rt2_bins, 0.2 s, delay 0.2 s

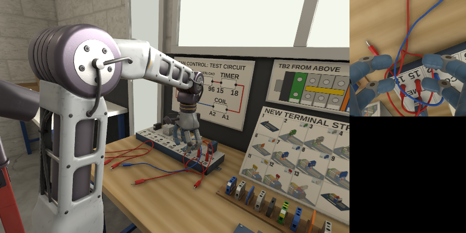R 742 54 914, 1 0 -100, 37 93 1, 37, tips 18 -27 131, 18 26 131, -18 27 130, -18 -26 130. Base. Camera 247 -312 1246, 72 62 -32, 66 -75 5

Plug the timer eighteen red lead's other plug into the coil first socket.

0 131 109 122 136 167 156 180 128 128 128 128 128 128 128 128 128 128 128 128 128 128 128
